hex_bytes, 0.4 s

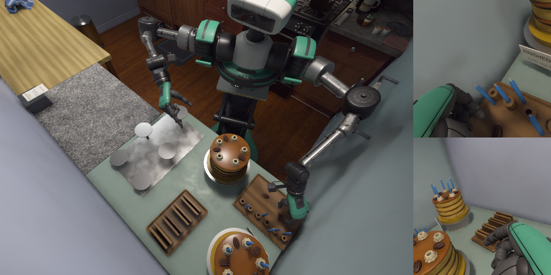R -79 610 458, 70 65 -29, -35 -3 -94, 60, tips 15 -5 124, 15 98 125, 6 44 74, -10 40 66, -22 39 60. L 326 815 111, -8 100 -4, -33 1 94, 27, tips 15 -18 124, 15 -76 126, 6 -43 74, -10 -40 66, -22 -39 59. Base. Camera 887, 1 87 50, 100 -1 0

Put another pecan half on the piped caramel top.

8008008008008008005F68008008008008008008008008008008008008008008007F67E68317B17D9BB6B8A800800800800800800800800800800800800800800800800800800
